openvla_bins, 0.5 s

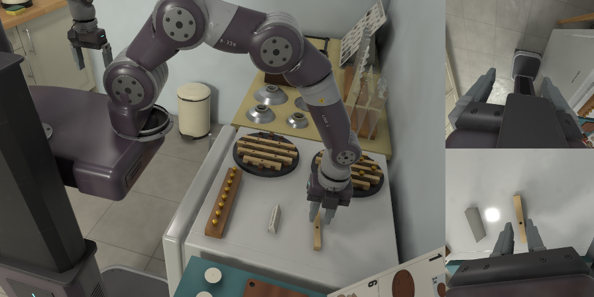R 245 172 844, -4 78 62, 98 14 -11, 27. L -410 -260 1074, -3 79 62, 96 19 -19, 94. Base. Camera 704, 3 -79 -62

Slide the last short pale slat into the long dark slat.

129 140 132 128 131 130 74 128 128 128 128 128 128 255 128 128 128
